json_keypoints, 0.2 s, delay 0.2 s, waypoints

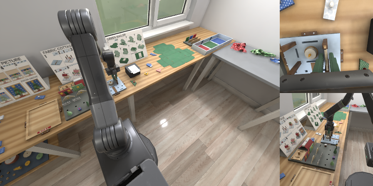R 566 -208 66, 0 0 -100, 0 -100 0, 15. Base. Camera -106 -41 706, 51 -33 -80, -54 -84 0
{"arm": {"points": [565.2, -208.1, 185.7, 565.4, -190.4, 65.7, 565.6, -225.3, 65.7]}, "base": [0.0, 0.0, 0.000]}

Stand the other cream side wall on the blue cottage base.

{"arm": {"points": [565.8, -208.4, 209.7, 565.5, -190.5, 89.8, 565.9, -225.4, 89.7]}, "base": [0.0, -0.1, -0.001]}
